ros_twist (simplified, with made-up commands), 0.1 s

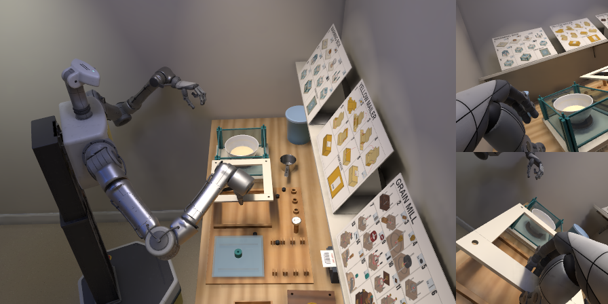R 558 -400 183, 5 6 -100, 37 92 7, 30, tips 15 26 134, 26 72 136, 7 72 136, -11 47 60. L 588 263 237, 19 -52 -83, -81 40 -44, 40, tips 14 -23 134, 26 -79 135, 7 -79 135, -11 -43 71. Base. Camera 139 -1576 1432, 24 74 -63, 93 -35 -6

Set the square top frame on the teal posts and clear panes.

right_twist: {linear: {x: 0.066, y: 0.173, z: 0.074}, angular: {x: 0.00, y: 0.00, z: 0.00}}
right_gripper: {position: 0.015}
right_thumb: {thumb_x: 0.000, thumb_y: 0.000, thumb_z: 0.000}
right_index: {index_x: 0.000, index_y: 0.000, index_z: 0.000}
right_middle: {middle_x: 0.000, middle_y: 0.000, middle_z: 0.000}
right_ring: {ring_x: 0.000, ring_y: 0.000, ring_z: 0.000}
left_twist: {linear: {x: 0.000, y: 0.000, z: 0.000}, angular: {x: 0.00, y: 0.00, z: 0.00}}
left_gripper: {position: 0.040}
left_thumb: {thumb_x: 0.000, thumb_y: 0.000, thumb_z: 0.000}
left_index: {index_x: 0.000, index_y: 0.000, index_z: 0.000}
left_middle: {middle_x: 0.000, middle_y: 0.000, middle_z: 0.000}
left_ring: {ring_x: 0.000, ring_y: 0.000, ring_z: 0.000}
cmd_vel: {linear: {x: 0.000, y: 0.000}, angular: {z: 0.00}}
